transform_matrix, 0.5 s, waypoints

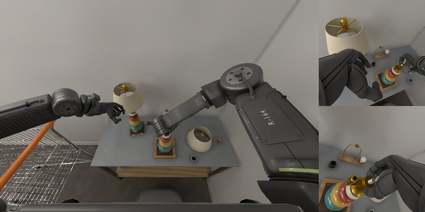R 453 -39 311, 0 1 -100, 89 -46 0, 24, tips 9 20 104, 21 56 106, 5 58 106, -8 34 53, -18 33 48. L 411 164 472, -25 -64 -72, -95 3 31, 23, tips 13 -15 91, 14 -64 91, 5 -37 63, -8 -33 55, -18 -33 50. Base. Head 0 48. Camera 133 3 859, 67 0 -74, 0 -100 0
right matrix: 0.462 0.887 0.001 0.453 0.887 -0.462 0.006 -0.039 0.006 -0.002 -1.000 0.311; gripper: 0.024; thumb: 0.009 0.020 0.104; index: 0.021 0.056 0.106; middle: 0.005 0.058 0.106; ring: -0.008 0.034 0.053; little: -0.018 0.033 0.048
left matrix: 0.177 -0.951 -0.254 0.411 -0.766 0.029 -0.642 0.164 0.618 0.309 -0.723 0.472; gripper: 0.023; thumb: 0.013 -0.015 0.091; index: 0.014 -0.064 0.091; middle: 0.005 -0.037 0.063; ring: -0.008 -0.033 0.055; little: -0.018 -0.033 0.050
base: 0.000 0.000 0.000
head: 0.001 0.836

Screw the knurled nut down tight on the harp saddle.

right matrix: -0.449 0.894 -0.002 0.453 0.894 0.449 -0.001 -0.040 0.000 -0.002 -1.000 0.311; gripper: 0.029; thumb: 0.011 0.018 0.104; index: 0.021 0.059 0.106; middle: 0.005 0.060 0.106; ring: -0.008 0.033 0.052; little: -0.017 0.033 0.048
left matrix: 0.164 -0.952 -0.259 0.411 -0.771 0.041 -0.636 0.162 0.616 0.304 -0.727 0.472; gripper: 0.024; little: -0.018 -0.033 0.049
